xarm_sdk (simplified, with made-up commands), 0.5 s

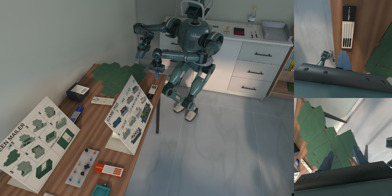R 428 -252 102, 39 -21 -90, -92 2 -40, 60. L 537 59 100, 0 1 -100, 28 -96 -1, 0. Base. Camera 1450 909 1048, -50 -53 -68, -72 70 -1
right.set_servo_cartesian([427.5, -251.9, 102.0, -156.0, -10.5, -96.0])
right.set_gripper_position(462)
left.set_servo_cartesian([536.6, 59.1, 99.6, -179.6, -0.2, 16.2])
left.set_gripper_position(0)
base.move(0.0, 0.0, 0.0)

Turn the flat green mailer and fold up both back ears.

right.set_servo_cartesian([427.5, -251.8, 102.1, -156.0, -10.5, -96.0])
left.set_servo_cartesian([536.7, 59.3, 99.4, -179.5, -0.2, 16.2])
left.set_gripper_position(2)
base.move(9.7, -57.4, 4.4)
